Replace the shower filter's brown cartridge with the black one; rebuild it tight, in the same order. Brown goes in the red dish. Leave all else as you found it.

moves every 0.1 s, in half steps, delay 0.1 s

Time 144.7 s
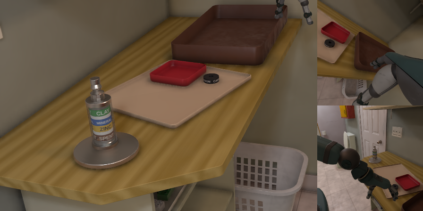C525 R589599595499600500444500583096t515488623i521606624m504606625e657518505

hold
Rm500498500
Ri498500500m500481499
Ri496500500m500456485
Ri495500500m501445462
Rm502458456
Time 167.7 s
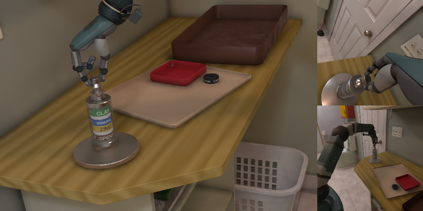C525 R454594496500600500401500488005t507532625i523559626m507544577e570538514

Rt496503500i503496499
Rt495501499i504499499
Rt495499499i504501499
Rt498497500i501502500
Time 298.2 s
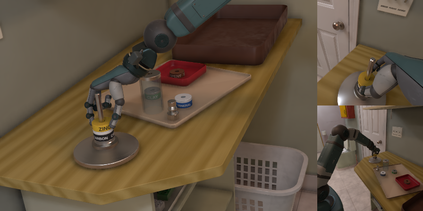C525 R455621496478588457411500546026t515518624i515573625m507544563e572537516

Rt500512498i501489498
Rt500504500i500496500
Rt500499500i500501500
R500500500t500497500i500503500
Rt500495500i500505500
Rt500491500i500510500m500499505
Rt500494500i500508500m500500506
Rt500497500m500500506
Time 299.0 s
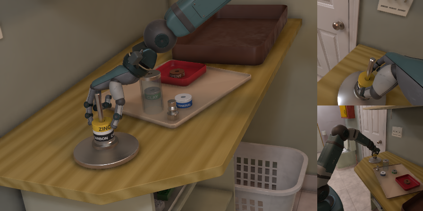C525 R455622496478588457411500546034t515513624i515579625m507544564e572537516

Rm500500506
Rm500499505
hold
hold
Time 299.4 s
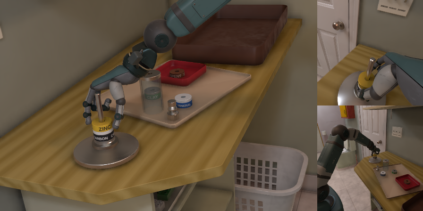C525 R455622496478588457411500546039t515509624i515584625m507543572e572537516

R500480500
R500460500
R500442500
R500434500
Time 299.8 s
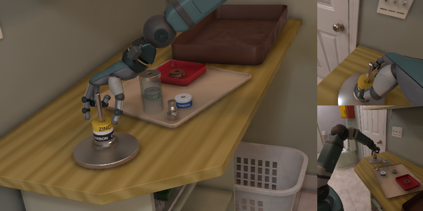C525 R455617496478588457411500546039t515510624i515584625m507543574e573535516

R500428500
R502432501
R504442505
R510458512500502500500
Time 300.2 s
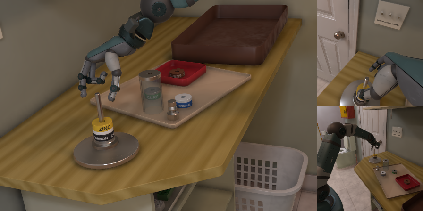C525 R455604496478588457411500546039t515510624i515584625m507543574e578532516

R528472531500506500500
R551486554500508500500
R566494570500512500500
R571502579500514500500
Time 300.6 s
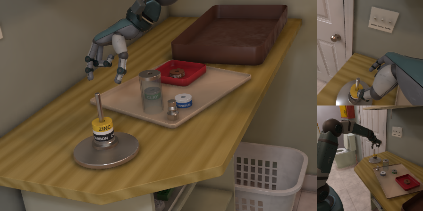C525 R461596503476588458413500549039t515510624i515584625m507543574e585527519

R571508581499514498500
R574510583499516498500
R572514583500516500500
R571518581502516499500
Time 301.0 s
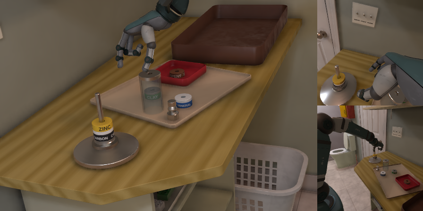C525 R477597521471587461419500559039t515510624i515584625m507543574e599521522

R568524578501516498500
R563532575499516498500
R557542569499516498500
R553550562500514500500
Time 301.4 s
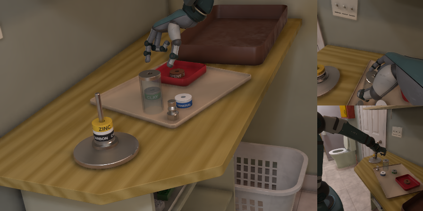C525 R491602537467588465427500568039t515510624i515584625m507543574e610518524

R544558552502512499500
R536566544501510498500
R526574532499508498500
R517572522500506500500
